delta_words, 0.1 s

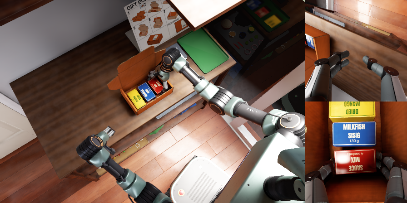R 26 1199 536, -29 93 -21, -58 1 82, 90, tips 0 -55 145, 12 51 147, -12 52 147. L -210 1113 229, 10 92 37, -61 35 -71, 32, tips 0 25 145, 12 -24 147, -12 -24 146. Base. Camera 2089, 1 94 34, 100 -1 0

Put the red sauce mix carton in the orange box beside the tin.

R down 10 tipaway 0 close 15t500510501i500490500m500495500 L right 0 tipaway 0 open 1t500499500i500499500m500500500 B500500500
